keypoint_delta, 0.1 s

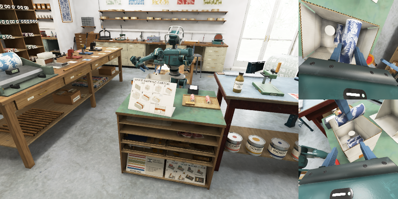R -31 547 1906, 75 50 -44, -51 1 -86, 70. L 97 537 1812, -16 97 -20, -97 -12 20, 40. Base. Camera 786, 1 44 90, 100 -1 0

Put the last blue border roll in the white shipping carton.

R500500500 L474525509506501498491499501 B500500500
